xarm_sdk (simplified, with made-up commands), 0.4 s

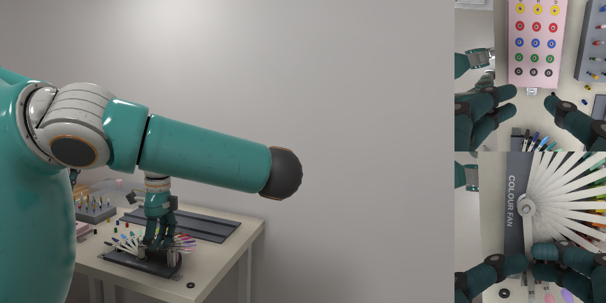R 274 -232 50, -2 -1 -100, 100 -2 -2, 2, tips 0 -11 130, 12 9 131, -12 9 131. L 331 79 143, 0 1 -100, 99 -16 0, 29, tips 0 24 146, 12 -22 147, -12 -22 147. Base. Camera -436 -586 474, 94 25 -23, 26 -96 1
right.set_servo_cartesian([273.8, -231.8, 49.7, -178.9, 0.6, 88.9])
right.set_gripper_position(15)
right.move_thumb(0.0, -10.5, 129.9)
right.move_index(11.5, 8.8, 130.7)
right.move_middle(-11.5, 8.8, 130.8)
left.set_servo_cartesian([331.0, 79.0, 142.8, 179.9, -0.5, 80.5])
left.set_gripper_position(196)
left.move_thumb(0.0, 23.7, 145.7)
left.move_index(11.5, -22.5, 146.6)
left.move_middle(-11.5, -22.5, 146.6)
base.move(0.0, 0.0, 0.0)

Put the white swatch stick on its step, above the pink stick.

right.set_servo_cartesian([273.9, -231.8, 49.8, -178.9, 0.6, 89.0])
right.set_gripper_position(73)
right.move_thumb(0.0, -14.2, 130.0)
right.move_index(11.5, 12.3, 130.7)
right.move_middle(-11.5, 13.8, 130.8)
left.set_servo_cartesian([331.0, 79.1, 142.8, 179.9, -0.5, 80.5])
left.move_thumb(0.0, 24.3, 145.1)
left.move_index(11.5, -22.4, 146.8)
left.move_middle(-11.5, -22.4, 146.8)
